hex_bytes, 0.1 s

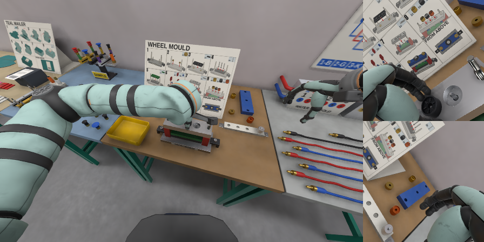R 335 252 255, 0 100 0, 1 0 100, 65, tips 12 0 104, 20 78 105, 5 78 105. L 23 342 283, 4 100 0, -10 0 -100, 37, tips 13 -14 105, 20 -64 105, 6 -64 105. Base. Head 1 39. Camera 1303, 0 77 64, 100 0 0

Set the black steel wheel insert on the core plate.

80D87C87A8028037B96CF8008317FA8007C48008007CA8007F38007548008008008BB7FF7F47FD800800800800800800800800800800800
